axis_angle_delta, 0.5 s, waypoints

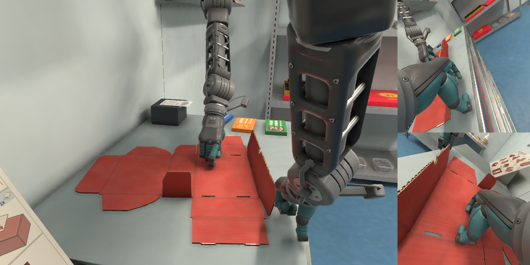R 76 -68 856, 0 1 -100, 24 97 1, 25, tips 17 19 106, 16 74 107, 6 44 74, -10 40 66. L -71 224 869, 1 -10 -99, 0 99 -10, 28, tips 16 -18 107, 16 -76 107, 6 -44 75, -10 -40 66. Base. Camera 106 733 1254, 2 -94 -35, -100 -2 0

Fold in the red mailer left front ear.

right position: -0.1 -0.2 -1.5; rotation: -0.94 -0.14 -0.31 0.8; gripper: 3.3; thumb: 0.4 -0.2 0.2; index: -0.2 1.0 0.6; middle: 0.0 0.0 0.0; ring: 0.0 0.0 0.0
left position: 2.2 0.1 0.0; rotation: 0.74 0.63 0.23 0.2; gripper: 2.7; thumb: 0.0 0.0 0.0; index: 0.0 0.0 0.0; middle: 0.0 0.0 0.0; ring: 0.0 0.0 0.0
base: 0.0 0.0 0.0
